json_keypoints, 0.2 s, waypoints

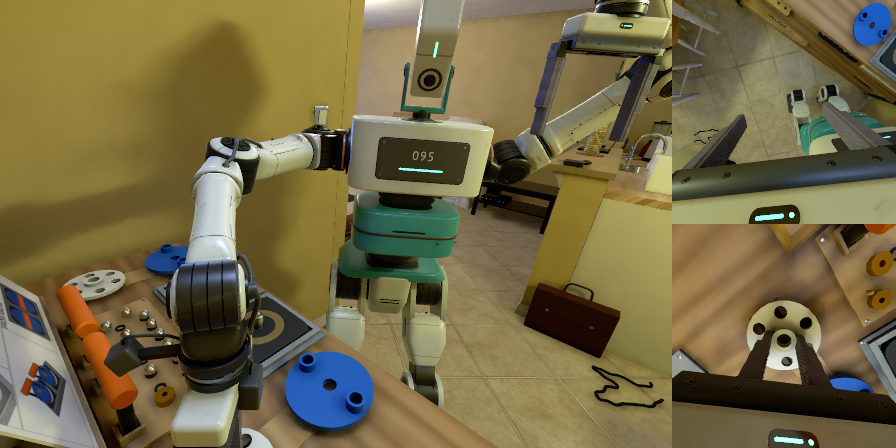R 617 -297 833, 0 0 -100, -100 -8 0, 39. L 294 220 1249, 0 0 -100, 0 -100 0, 128. Base. Camera 866 -182 1272, -93 0 -37, -3 100 7
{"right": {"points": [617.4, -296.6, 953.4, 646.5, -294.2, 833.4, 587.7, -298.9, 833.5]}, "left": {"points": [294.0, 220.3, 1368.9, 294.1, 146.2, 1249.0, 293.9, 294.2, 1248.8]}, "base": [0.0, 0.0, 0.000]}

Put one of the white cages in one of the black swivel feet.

{"right": {"points": [616.3, -296.7, 971.7, 640.0, -294.7, 851.6, 592.2, -298.6, 851.7]}, "base": [-0.3, 0.0, 0.000]}
